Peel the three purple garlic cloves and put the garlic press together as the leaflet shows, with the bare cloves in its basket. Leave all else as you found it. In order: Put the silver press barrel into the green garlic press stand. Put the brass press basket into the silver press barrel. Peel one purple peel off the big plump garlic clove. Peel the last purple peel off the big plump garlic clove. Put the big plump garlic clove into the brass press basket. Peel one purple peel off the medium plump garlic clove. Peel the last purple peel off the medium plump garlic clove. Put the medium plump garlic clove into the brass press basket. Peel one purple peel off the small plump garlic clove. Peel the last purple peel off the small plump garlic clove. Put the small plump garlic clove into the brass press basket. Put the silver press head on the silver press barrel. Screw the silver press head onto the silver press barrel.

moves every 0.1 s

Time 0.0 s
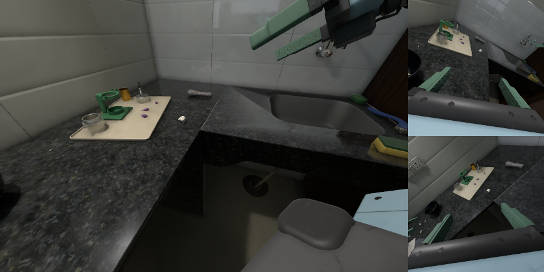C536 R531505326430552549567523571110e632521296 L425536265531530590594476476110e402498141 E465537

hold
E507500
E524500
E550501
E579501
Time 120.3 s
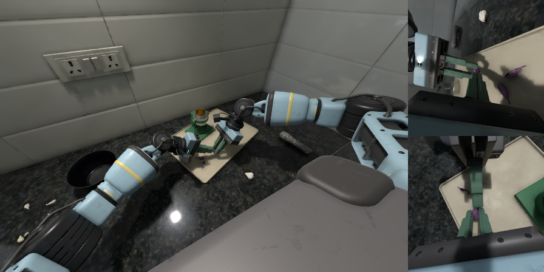C544 R515618347454585475453500589019e605553323 L509616347584547526458588478000e434585261 E473545

hold
hold
R500499500502501501500
R500499500504502502500
R501499500504503502500
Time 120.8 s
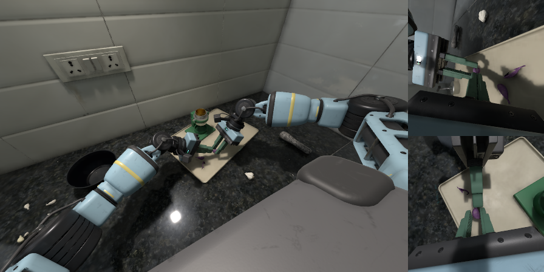C544 R515617347452585479455497589019e606552322 L509616347584547526458588478000e434585261 E473545

R500499500504503502500
R500499500503502502500
hold
hold
hold
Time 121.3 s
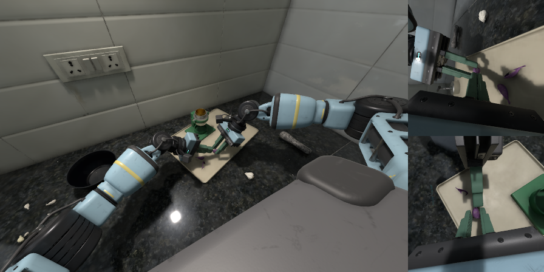C544 R515617347449585484458492590019e609552320 L509616347584547526458588478000e434585261 E473545

R499500500500500500497
hold
R500500500500500500497
hold
R500500500500500500497
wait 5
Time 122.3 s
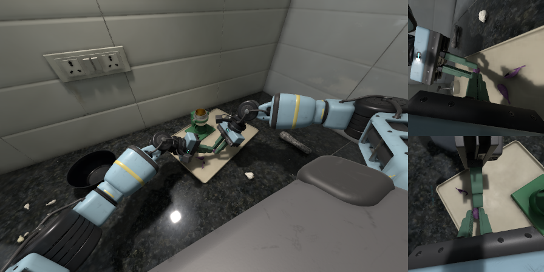C544 R515617347449585484458492590014e609552320 L509616347584547526458588478000e434585261 E473545

L500500500500500500514
hold
hold
hold
hold
hold
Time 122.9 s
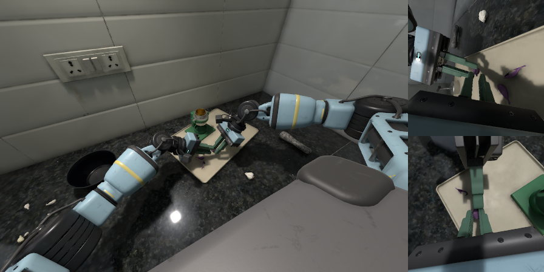C544 R515617347449585484458492590014e609552321 L509616347584547526458588478014e434585261 E473545

R501496500500500500497 L499497500502498499503
R501491500500500500497 L497493499504495498507
R500489500500500500497 L496491498504493498500
R499490500500500500497 L496490498505493497503
R500494500500500500497 L497490499505494497500
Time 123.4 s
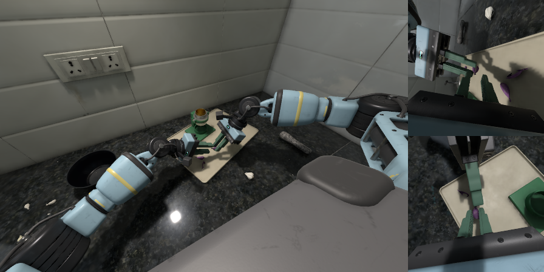C544 R515613347449585484458492590014e609551320 L507612346582542538463591480024e428588258 E473545

R500498500500500500497 L498492499502494497500
R500500500500500500497 L499496500492492494500
R500500500500500500497 L499499500480489489500
R500500500500500500497 L500500500469485484500
R500500500500500500497 L500500500461482481500
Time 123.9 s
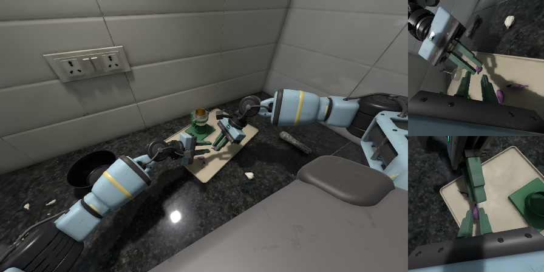C544 R515612347449585484458492590014e609551320 L507610346581540543488583445024e425588256 E473545

R500500500500500500497 L500500500458481479500
R500500500500500500497 L500500500458480479500e496495502
R500500500500500500497 L500500500458480479500
R500500500500500500497 L500500500460481479500
R500500500500500500497 L500500500467484483500
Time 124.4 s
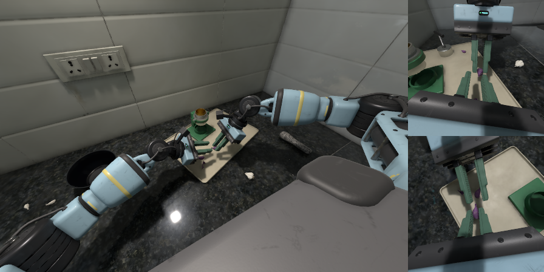C544 R515612347449585484458492590014e609551320 L507610346581540542538518409024e423586257 E473545

L500500499476489488500
L501503497487494494500
L502506496496498498503
R500500500500500500497 L503507495
R500500500500500500497 L503507496
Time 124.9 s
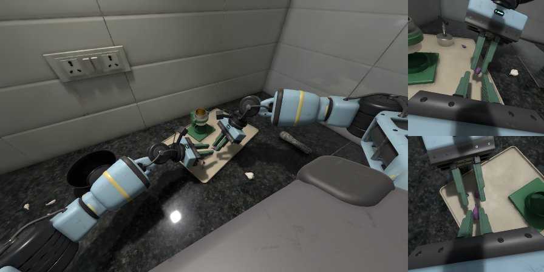C544 R515612347449585484458492590014e609551320 L508612344581540542546500411027e423587256 E473545

R500500500500500500497 L502505497
R500500500500500500497
hold
R500500500500500500497
R500500500500500500497 L500500500500500500497
R500500500500500500497 L504503502
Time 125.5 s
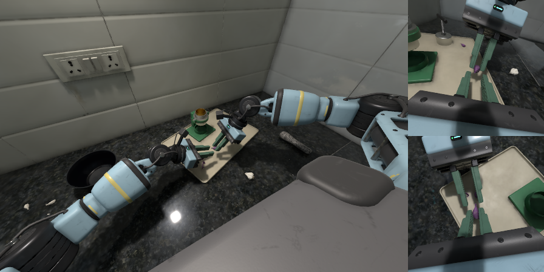C544 R515612347449585484458492590014e609551320 L508613344581540542546500411024e423587256 E473545

R500500500500500500497 L508506504
R500500500500500500497 L509506504
R500500500500500500497 L507504504
R500500500500500500497 L506503504
R500500500500500500497 L506503503
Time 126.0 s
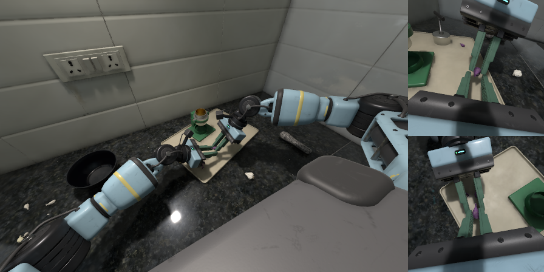C544 R515612347449585484458492590014e609551320 L513616346581540542546500411024e428588257 E473545

R500500500500500500497 L504502502
R500500500500500500497
R500500500500500500497 L500500500
R500500500500500500497 L499500500500500500496
R500500500500500500497
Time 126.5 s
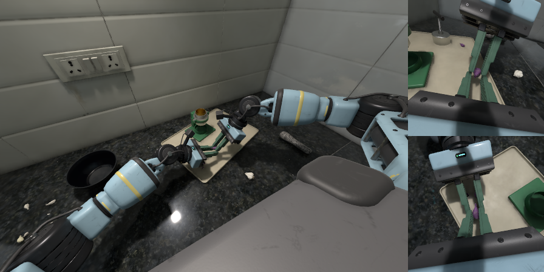C544 R515612347449585484458492590014e609551320 L513616346581540542546500411020e429588258 E473545

R500500500500500500497 L500500500500500500496
R500500500500500500497
R500500500500500500497 L500500500500500500496
R500500500500500500497
L500500500500500500496
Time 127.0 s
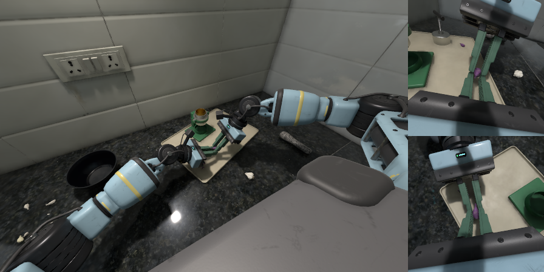C544 R515612347449585484458492590014e609551320 L513616347581540542546500411011e429588258 E473545

hold
L501499500500500500497
R500501500500500500497
L501498500500500500497
hold
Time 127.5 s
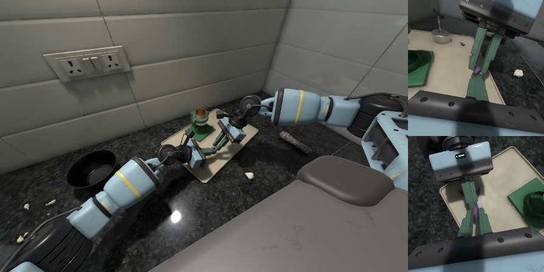C544 R516612347449585484458492590014e610551320 L513617346581541542546500411000e429588258 E473545

hold
hold
R500500500 L500500500500500500500
R500500500500500500497
R500500500500500500497
hold
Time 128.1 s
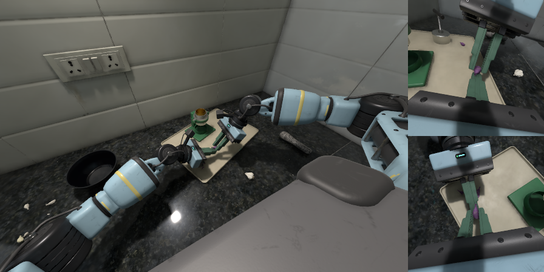C544 R516612347450585484458492590014e610550320 L513617346581541542546500411000e429588258 E473545

hold
L500500500500500500523
hold
hold
hold
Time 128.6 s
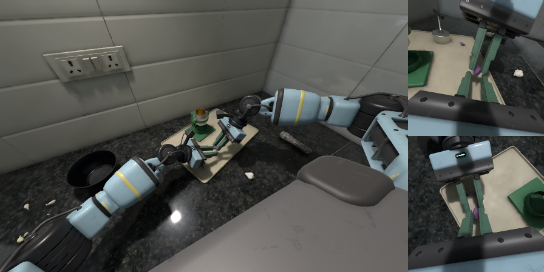C544 R516612347450585484458492590014e610550320 L513617346581541542546500411023e429588258 E473545

hold
hold
L500499501499500501500
L501498501499500502496
L502497501499500502500
L502498501499500502500
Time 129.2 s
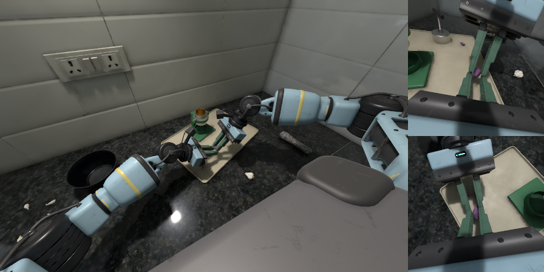C544 R516612347450585484458492590014e610550320 L513616347580543542546500411019e429586259 E473545

hold
L500499500
hold
hold
L500500500500500500497
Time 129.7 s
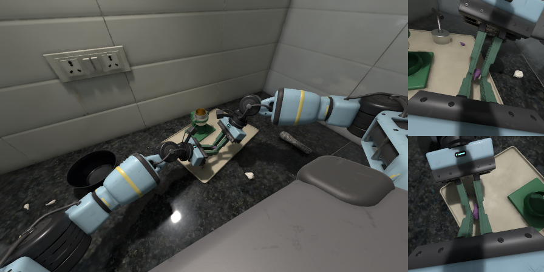C544 R516612347449585484458492590014e610550320 L514615347580544541546500411018e429585260 E473545

hold
L500500500500500500497
hold
L500500500500500500497
hold
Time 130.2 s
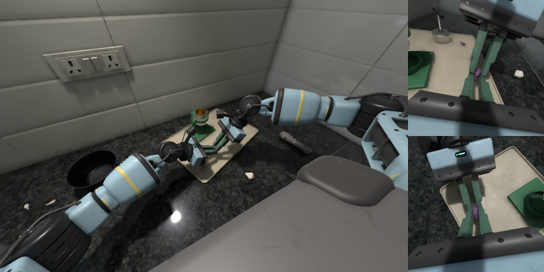C544 R516612347450585484458492590014e610550320 L513616347579545542546500411012e429585260 E473545

R499501500500500500497 L500499500500500500497
R499501500500500500497
hold
R500501499500500500497 L501499500500500500497
R500501499500500500497
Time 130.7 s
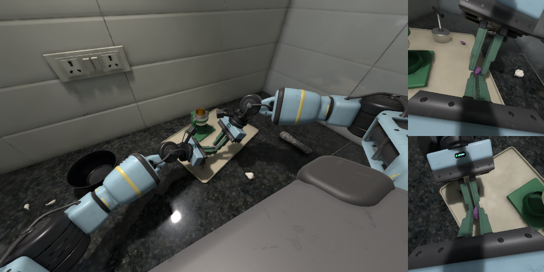C544 R516611347449585484458492590014e610550320 L513616347579545541546500411004e428585260 E473545

L501498500501500499497
L501498501
R499503499
hold
R500500500 L500500500500500500500
